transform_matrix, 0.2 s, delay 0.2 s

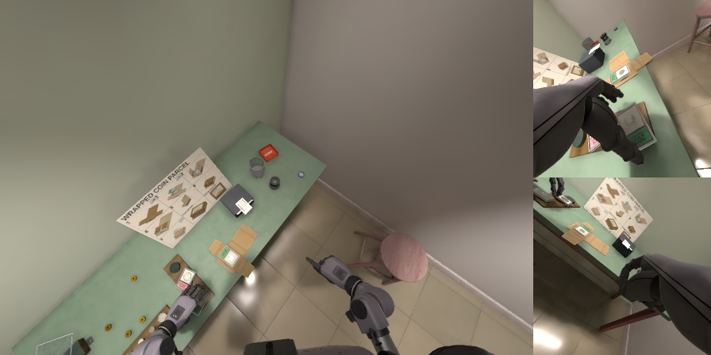R 161 -225 1021, 16 4 -99, 70 70 14, 0, tips 33 78 94, 26 110 121, 5 40 64, -11 38 58, -27 36 55. L 67 307 928, 0 0 -100, -85 52 0, 96, tips 15 12 123, 26 -106 124, 5 -107 125, -16 -106 121, -40 -102 103. Base. Camera 219 -6 1834, 40 -4 -91, -9 -100 0
right matrix: -0.695 0.700 0.164 0.161 0.714 0.699 0.040 -0.225 -0.086 0.145 -0.986 1.021; gripper: 0.000; thumb: 0.033 0.078 0.094; index: 0.026 0.110 0.121; middle: 0.005 0.040 0.064; ring: -0.011 0.038 0.058; little: -0.027 0.036 0.055
left matrix: -0.523 -0.853 -0.004 0.067 -0.853 0.523 -0.001 0.307 0.003 0.003 -1.000 0.928; gripper: 0.096; thumb: 0.015 0.012 0.123; index: 0.026 -0.106 0.124; middle: 0.005 -0.107 0.125; ring: -0.016 -0.106 0.121; little: -0.040 -0.102 0.103
base: 0.000 0.000 0.000

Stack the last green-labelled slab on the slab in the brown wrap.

right thumb: 0.033 0.078 0.095
left matrix: -0.524 -0.852 -0.004 0.067 -0.852 0.524 -0.001 0.309 0.003 0.003 -1.000 0.907; thumb: 0.016 0.012 0.124; little: -0.039 -0.102 0.103
